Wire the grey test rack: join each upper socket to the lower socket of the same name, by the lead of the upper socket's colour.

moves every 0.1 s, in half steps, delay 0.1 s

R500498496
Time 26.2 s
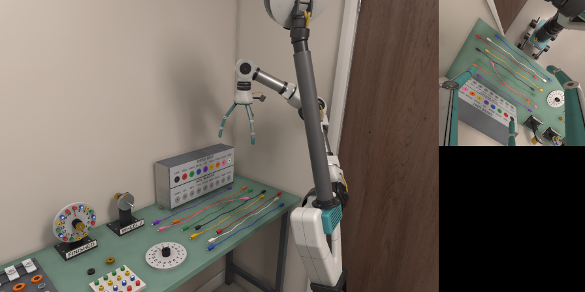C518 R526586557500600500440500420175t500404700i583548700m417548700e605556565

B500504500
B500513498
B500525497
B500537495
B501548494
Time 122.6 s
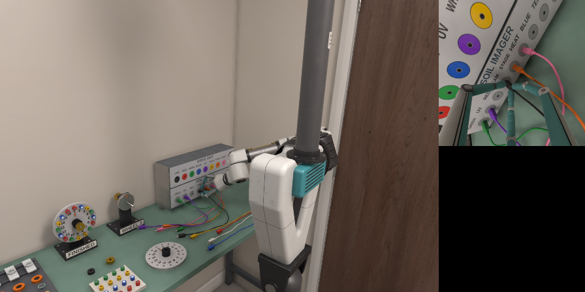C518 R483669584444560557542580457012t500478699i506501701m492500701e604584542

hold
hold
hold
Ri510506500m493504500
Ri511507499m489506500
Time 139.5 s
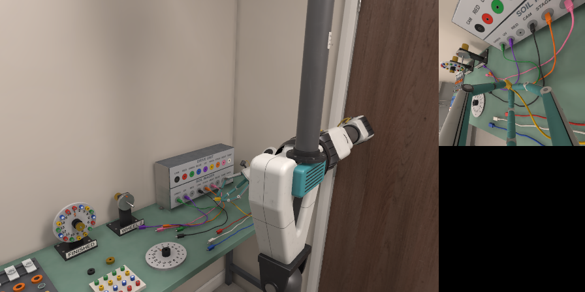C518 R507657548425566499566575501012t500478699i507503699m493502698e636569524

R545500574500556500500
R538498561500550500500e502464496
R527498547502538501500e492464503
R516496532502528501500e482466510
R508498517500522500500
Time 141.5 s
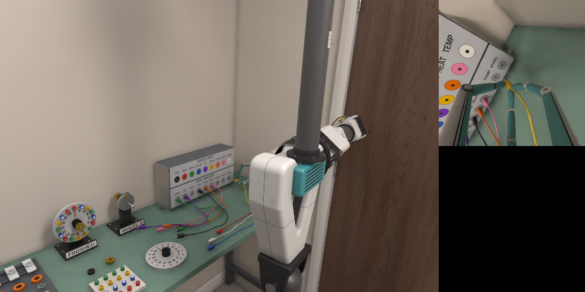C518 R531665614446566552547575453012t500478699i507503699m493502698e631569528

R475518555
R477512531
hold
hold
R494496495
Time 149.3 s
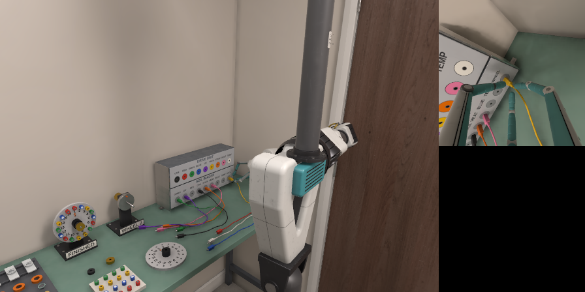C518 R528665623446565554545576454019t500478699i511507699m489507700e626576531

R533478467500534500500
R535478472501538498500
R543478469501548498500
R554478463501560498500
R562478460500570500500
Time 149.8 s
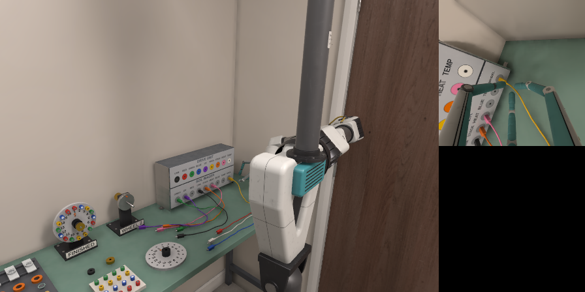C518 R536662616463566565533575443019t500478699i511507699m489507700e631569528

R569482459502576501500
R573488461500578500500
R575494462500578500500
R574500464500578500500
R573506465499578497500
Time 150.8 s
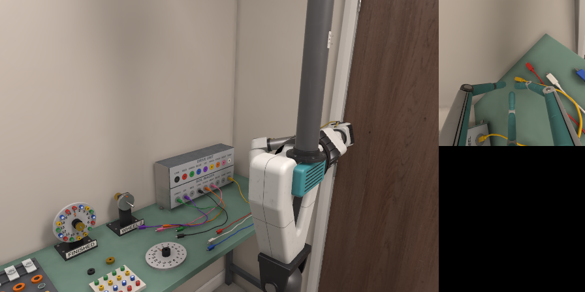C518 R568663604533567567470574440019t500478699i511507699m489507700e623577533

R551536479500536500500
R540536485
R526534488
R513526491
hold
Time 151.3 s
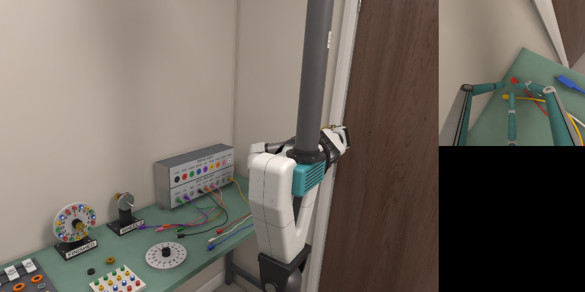C518 R579670600548567557456574449019t500478699i511507699m489507700e621581534

hold
hold
hold
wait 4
R502498501
R504498502
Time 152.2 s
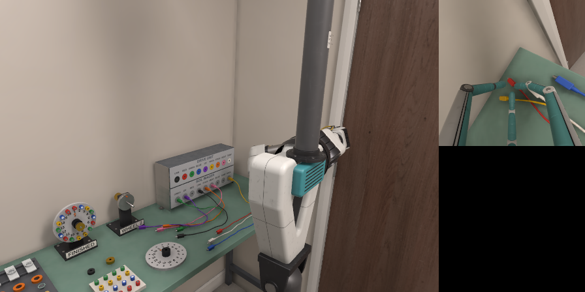C518 R579672600548567557456574449019t500478699i511507699m489507700e621582534

hold
hold
hold
hold
R508508506501502498500
R514520513499504497500
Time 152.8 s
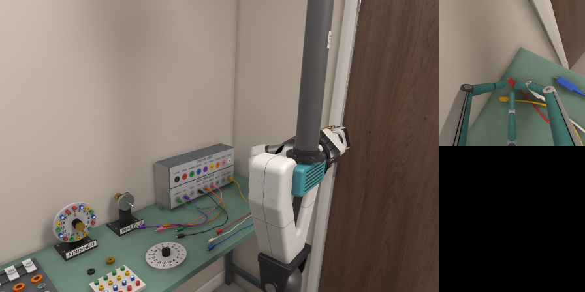C518 R580672600548567557456574449019t500478699i511507699m489507700e621582534

R517530516
R515532516e489508506
R512526512
R509516509
R506508505
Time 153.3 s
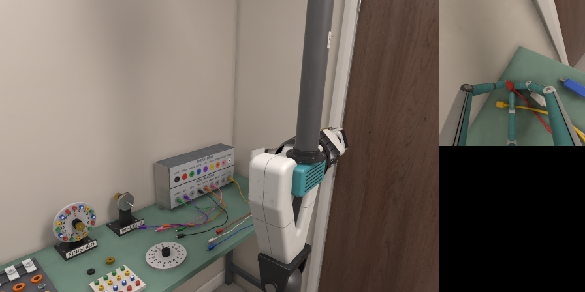C518 R583678604550567555456574450019t500478699i511507699m489507699e619584535

hold
R503500499
Ri501502501m499502501
Ri501503501m498503501
Ri501504502m498505502
Ri491498499m508498500
Ri490498499m509498500
Ri489497498m511498499
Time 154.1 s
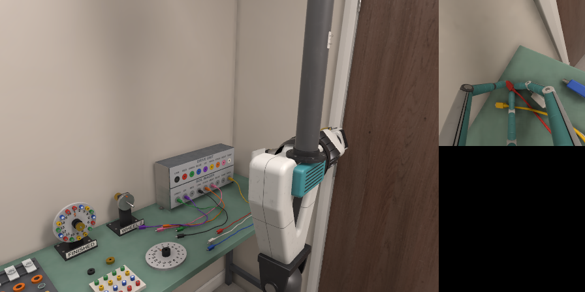C518 R583678604550567555456574450018t500478699i510506700m490506700e619583535

Ri487496496m514497496
Ri485495494m516497494
Rm517497494
hold
hold
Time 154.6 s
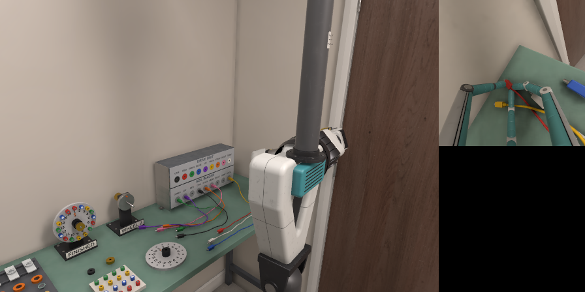C518 R583679604550567555456574450012t500478699i508502700m493502700e619584535

hold
hold
R507484490i491499497m508499496
R514468480i487498495m510499494
R518446462i483498493m512499494
R515430443502496501500i480498492m516499493
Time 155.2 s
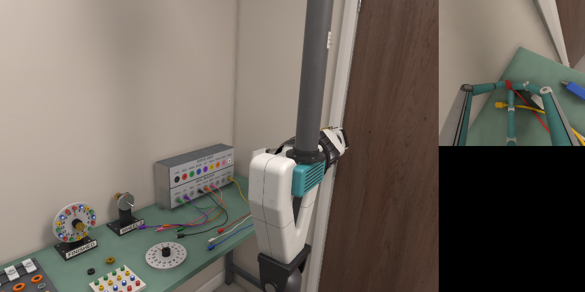C518 R585676603550567555456574450012t500478699i507502699m492502699e621581534

R497420420500486500500i478497491m521498492
R480420400500476500500i477496490m525497491
R453432386500462500500
R433448383501450498500
R413462387501442498500
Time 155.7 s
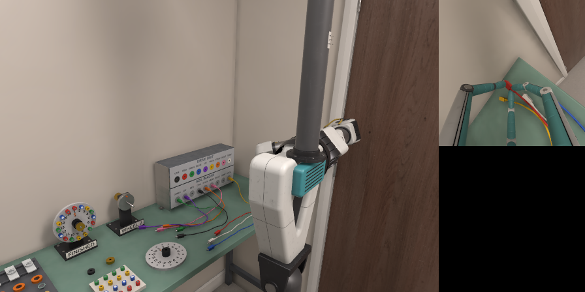C518 R582663589543567561462574445012t500478699i506503698m492503698e629572530

R400470397501438498500i496499499m507499499
R389476407502438501500i493498498m512498498
R381480419502436501500i490497497m517497496
R374484429500436500500i485497495m521496494
R369486440500436500500i480497493m523496492
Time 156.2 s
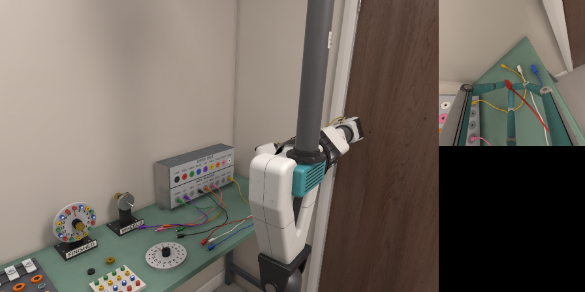C518 R561657570515566574488575435012t500478699i508502699m493502700e630571529

R367486450502436501500i475497491m524497490
R363488457502434501500
R364490466502434501500
R361494476502434501500
R360500489501436503500
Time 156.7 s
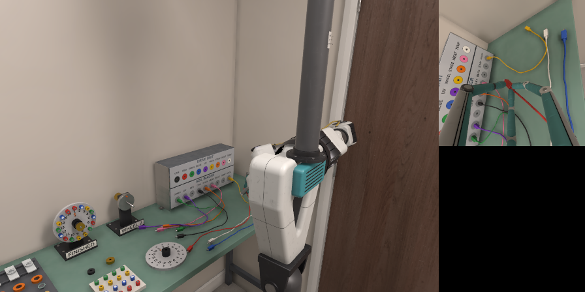C518 R529655560478566572520575437011t500478699i508501700m495502700e624577533

R358508498501436503500
R362518514501438503500
R365528526501444503500e468526516
R369536541501456503500e451538521
R375544552501470503500e434550525
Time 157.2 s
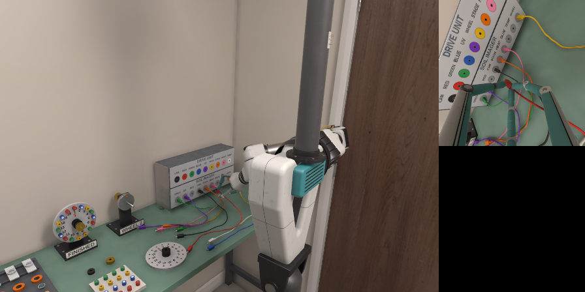C518 R502658560453565559541576449011t500478699i508501700m495502700e619582535

R394544553499482502500
R417540548
R443530538
R462522526
R477512516502500501500
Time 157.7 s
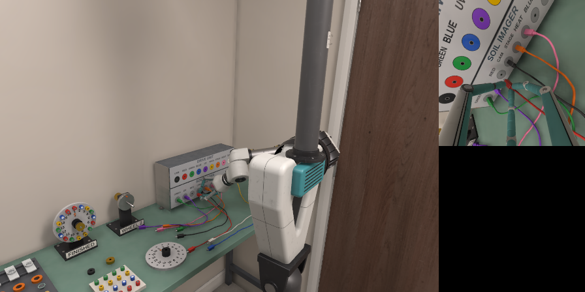C518 R480667571444565552547576455011t500478699i508501700m495502700e605593539

hold
hold
hold
hold
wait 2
R498498499504502502500
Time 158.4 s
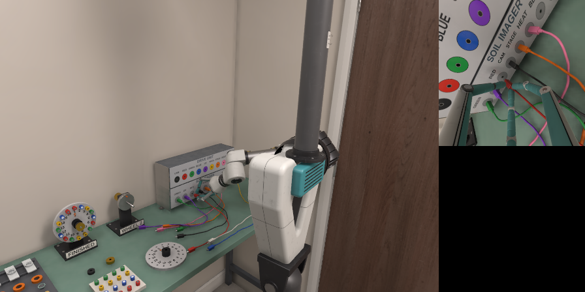C518 R478669572444565552547576456011t500478699i508501700m495502700e604594540

R497498501506504505500
R494498504
R491498505
R490498507
R490498507
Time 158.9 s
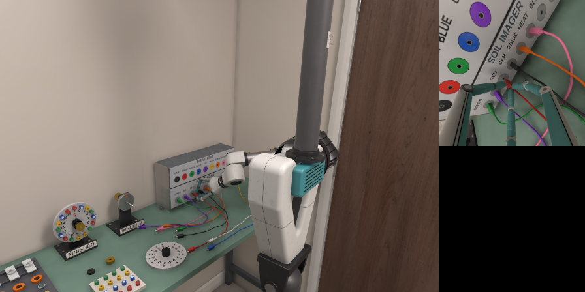C518 R477669574444562555545578457011t500478699i508501700m495502700e603595539

R490496508
R487496509
R484494510
R481494513i490499496m505499496
R483494514i486497494m507497495
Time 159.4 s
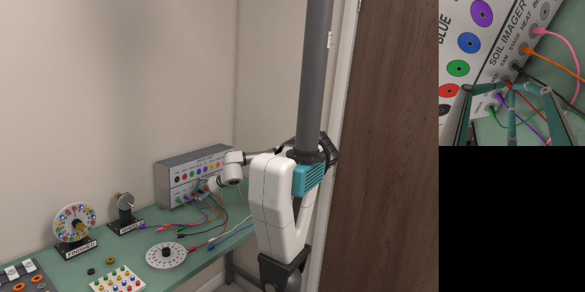C518 R475669576444562554545578457013t500478699i507505700m493504700e601596540

R484494515i483493492m509495494
R485494513i481488490m516491492
R483494514i482484491m519488492
Ri485482492m518488493
hold
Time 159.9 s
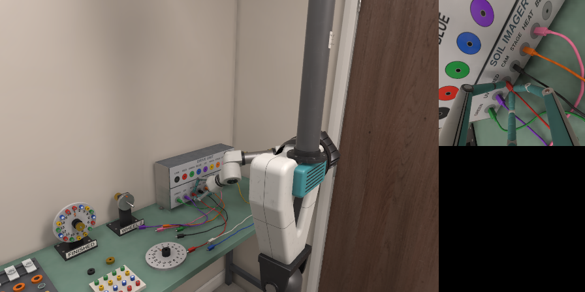C518 R474669576444563554545578456015t500478699i506507698m490506698e600596540

hold
R483492514503502503500
hold
hold
R483492512
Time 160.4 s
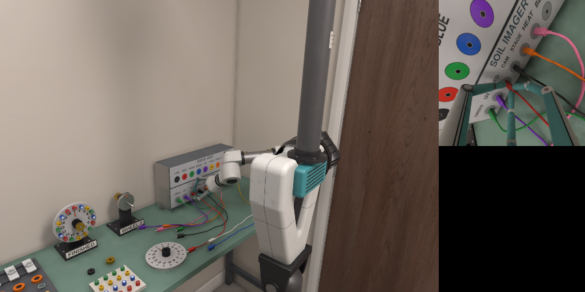C518 R474669577445563554545578456013t500478699i508503698m492503697e599597540

R483492514
R482490516
hold
R482490516
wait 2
R490494507
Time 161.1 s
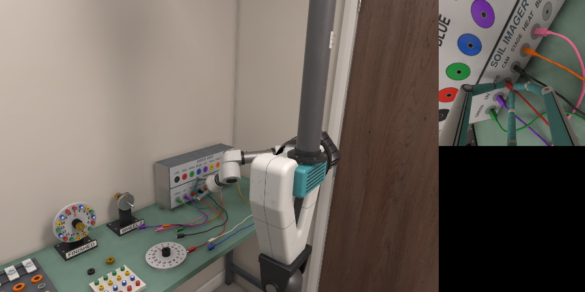C518 R474669577445563554545577456014t500478699i508504698m492504697e599597540

R499498497
R503498493
R507496490
R504494491
hold
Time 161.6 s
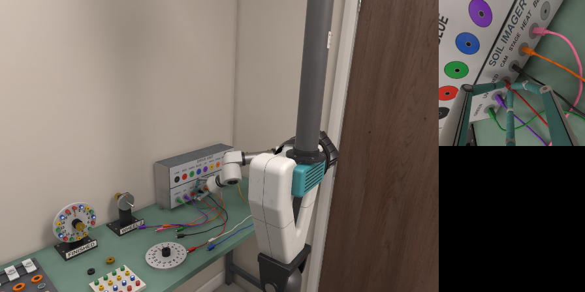C518 R475669576444562555544578456012t500478699i508498698m493499697e601597540

Ri493506500m506505501
Ri488510500m509509501
Ri485512499m513512501
Ri480509496m517509498
Ri476503492m521504494
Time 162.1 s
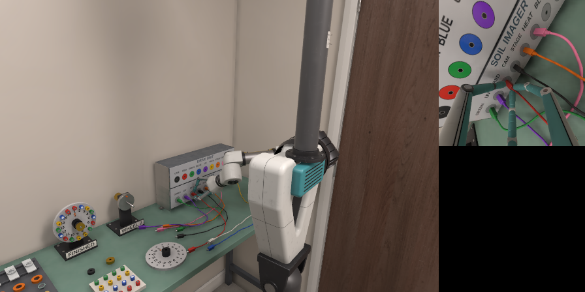C518 R475668576444561555544579457015t500478699i508507701m493506701e601597540

Ri490507495m513507497
Ri497507496m510505496
Ri503507497m508504495
Ri504502497m503503496
Ri504496498m500499497
Ri502493500m494495500
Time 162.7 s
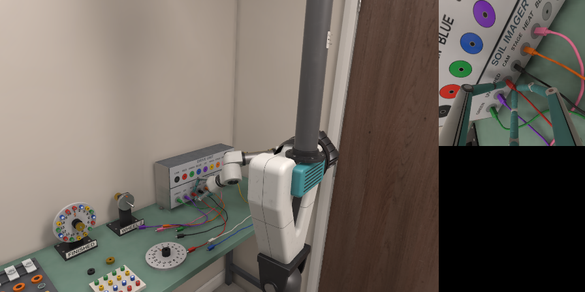C518 R475668576444561555544579457021t500478699i512513698m496511699e601597540

Ri499495502m493494502
Rm496497503
Rm498500501
hold
hold
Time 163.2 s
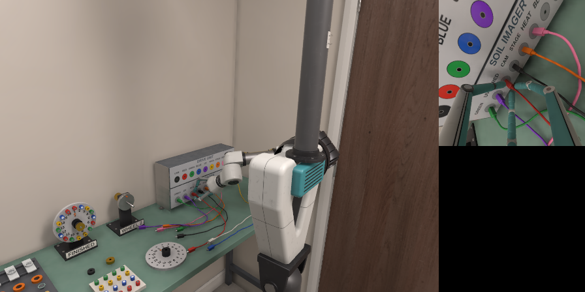C518 R475669576444562555544579457019t500478699i512507699m489506700e601597540

R510486487
R521476472500498500500
R531460451500494500500e539462496
R539450430500486500500
R540442413501472498500
R540442399499458497500
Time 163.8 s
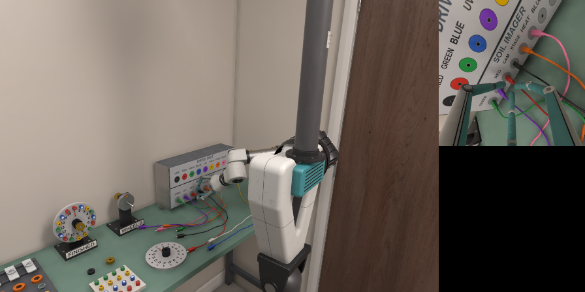C518 R479664570442562553545579458019t500478699i512507699m489506700e606592539

R534442383497442497500
R528442372497430497500
R519442363497424497500
R511444360498422499500
R503446358498420499500
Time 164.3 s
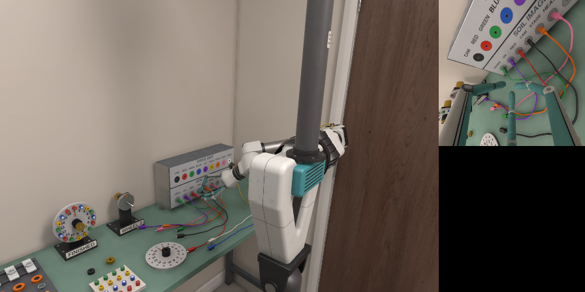C518 R485653542428565524562576481019t500478699i512507699m489506700e623577534

R497450358500420500500
R493464356500420500500
R490482354500418500500
R488514358498420499500
R488544367498420499500
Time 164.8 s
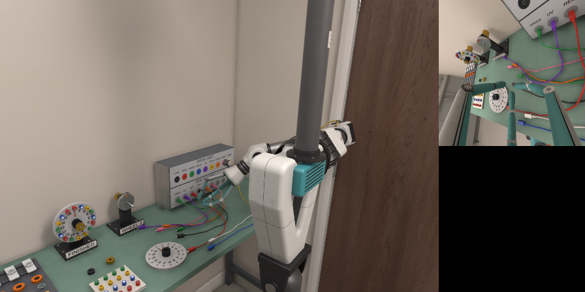C518 R485646512427567484565575516019t500478699i512507699m489506700e622578534

R490574392498430499500
R491594419500440500500
R495598445500458500500
R498594466502474501500e467550505
R500576480
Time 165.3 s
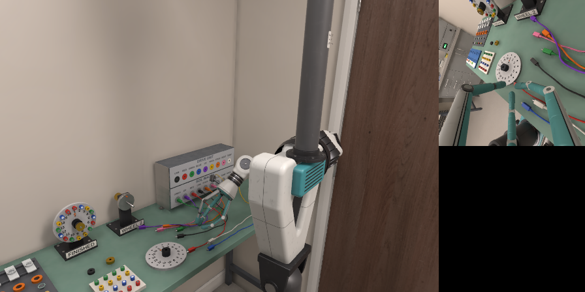C518 R484662492441567455554574540019t500478699i512507699m489506700e612592537

R501558489
R501534494
R500516496
R499504497500500500500
hold
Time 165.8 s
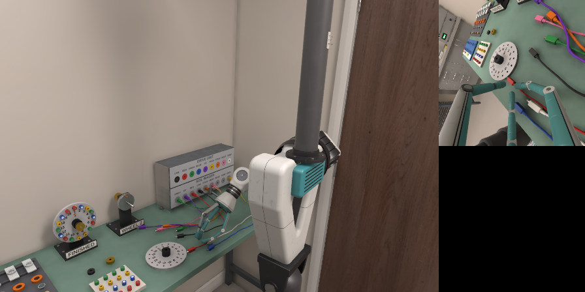C518 R484672491442567453552574542019t500478699i512507699m489506700e610595537

hold
hold
R500498496
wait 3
R493506492
R484514486
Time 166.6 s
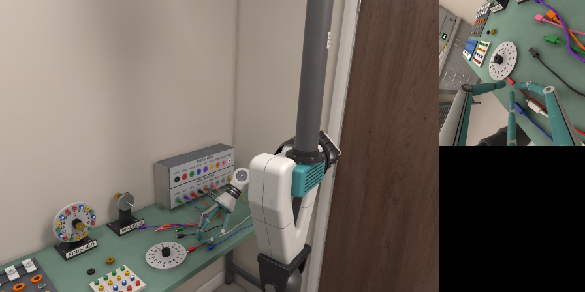C518 R484672491442567453552574542019t500478699i512507699m489506700e610595537

R480522482
R479526479501498498500
R484524482
R487522485
R490516489500500500500
